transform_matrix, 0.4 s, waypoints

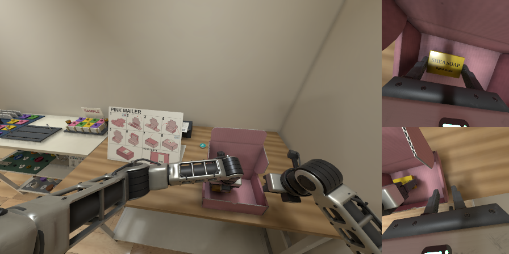R 433 -201 128, 37 4 -93, 11 -99 0, 30. L 466 -33 37, 30 4 -95, 12 -99 0, 79. Base. Camera 126 21 572, 80 20 -57, 24 -97 0
right matrix: 0.923 0.109 0.370 0.433 0.101 -0.994 0.041 -0.201 0.372 0.000 -0.928 0.128; gripper: 0.030
left matrix: 0.946 0.120 0.301 0.466 0.113 -0.993 0.040 -0.033 0.304 -0.004 -0.953 0.037; gripper: 0.079
base: 0.000 0.000 0.000

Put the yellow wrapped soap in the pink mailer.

left matrix: 0.945 0.118 0.305 0.469 0.112 -0.993 0.037 -0.034 0.307 -0.001 -0.952 0.023; gripper: 0.069
